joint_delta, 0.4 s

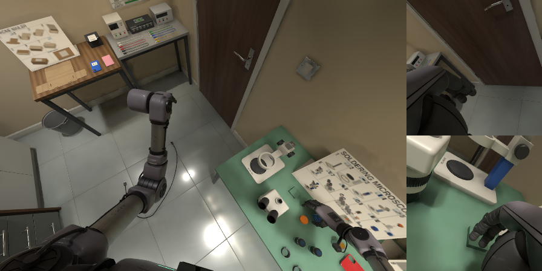R joints -32 61 87 105 -32 -61, 278 -543 86, -3 4 -100, 88 47 -1, 66, tips 15 6 124, 24 87 125, 5 87 126, -14 88 122, -37 88 110. L joints 26 -2 108 -2 -96 0, 565 262 351, 0 0 -100, -100 0 0, 96, tips 15 12 123, 26 -105 124, 5 -106 125, -16 -106 122, -40 -102 103. Torso joints 611. Base. Head 13 65. Camera 218 13 922, 40 9 -91, 23 -97 0

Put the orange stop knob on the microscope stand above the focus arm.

R483478458565510364499t500500499i500500500m500500500r500500500l500500499 L500499500498501499500 B500500500
